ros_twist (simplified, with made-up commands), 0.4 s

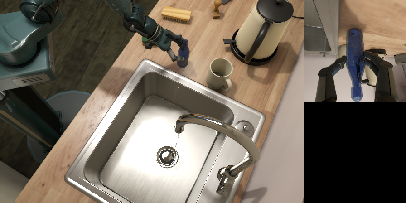R 620 -105 993, 69 -27 -67, 36 93 0, 34, tips 0 -24 122, 10 24 123, -10 24 123. Camera 393 -616 1790, 9 40 -91, 98 -22 0

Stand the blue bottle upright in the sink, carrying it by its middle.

twist: {linear: {x: -0.019, y: -0.155, z: 0.047}, angular: {x: -0.01, y: -0.01, z: -0.19}}
gripper: {position: 0.019}
thumb: {thumb_x: 0.000, thumb_y: 0.000, thumb_z: 0.000}
index: {index_x: 0.000, index_y: 0.000, index_z: 0.000}
middle: {middle_x: 0.000, middle_y: 0.000, middle_z: 0.000}
